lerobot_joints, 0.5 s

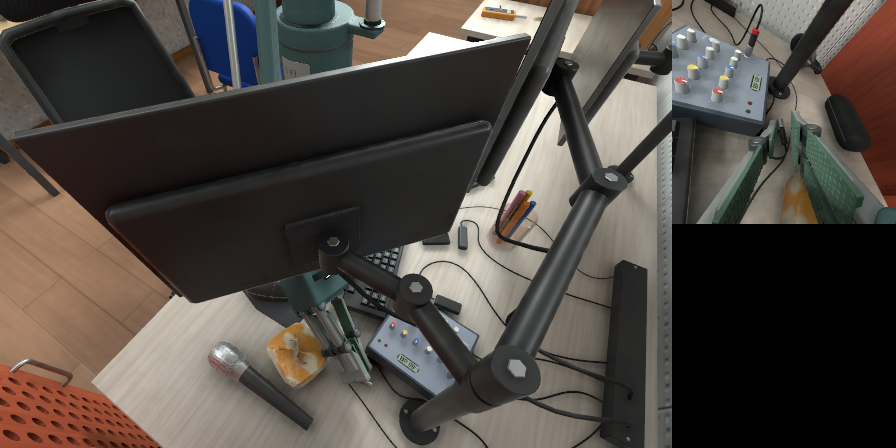R joints -31 63 151 43 42 93, 922 690 781, 41 77 -48, 85 -13 51, 23. Torso joints 189. Camera 1072 735 1424, -52 -31 -80, -51 86 0
{"j1.pos": -30.7, "j2.pos": 63.0, "j3.pos": 151.0, "j4.pos": 43.4, "j5.pos": 41.8, "j6.pos": 93.0, "grip.pos": 14, "t1.pos": 189.3}

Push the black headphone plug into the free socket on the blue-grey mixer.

{"j1.pos": -30.7, "j2.pos": 63.5, "j3.pos": 151.2, "j4.pos": 43.3, "j5.pos": 41.8, "j6.pos": 93.1, "grip.pos": 5, "t1.pos": 189.1}
